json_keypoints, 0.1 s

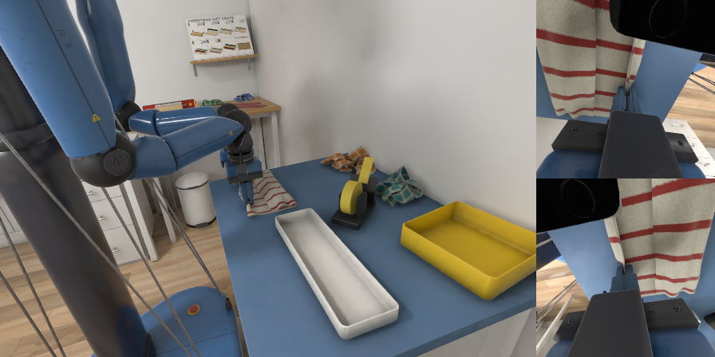R 349 -3 15, 0 0 -100, 100 3 0, 5. L 342 128 13, -1 0 -100, -100 -3 1, 6. Base. Camera 275 -688 397, 18 89 -42, 97 -24 -10
{"right": {"points": [349.1, -3.0, 135.3, 336.5, -3.0, 15.4, 361.1, -2.3, 15.3]}, "left": {"points": [343.0, 128.3, 133.4, 329.2, 127.7, 13.5, 355.6, 128.6, 13.4]}, "base": [0.0, 0.0, 0.000]}

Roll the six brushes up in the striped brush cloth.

{"right": {"points": [351.5, -2.9, 134.1, 341.1, -2.9, 14.1, 361.1, -2.3, 14.1]}, "left": {"points": [345.8, 129.2, 131.2, 334.4, 128.7, 11.3, 355.8, 129.5, 11.1]}}
